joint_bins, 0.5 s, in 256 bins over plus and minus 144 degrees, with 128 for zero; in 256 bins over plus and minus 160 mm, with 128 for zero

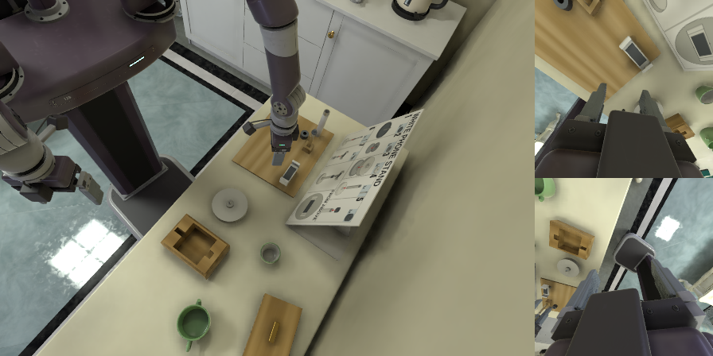R joints 6 9 28 131 1 12 38, 300 -213 1094, 1 0 -100, -71 -70 -1, 94. L joints 10 51 27 85 2 17 36, 458 254 939, 1 -1 -100, 73 -68 1, 61. Torso joints 887. Base. Camera 715 -154 1694, -25 38 -89, 72 69 9

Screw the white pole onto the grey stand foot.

128 128 128 128 128 128 128 255 142 131 124 121 129 136 130 164 128 128 128 128
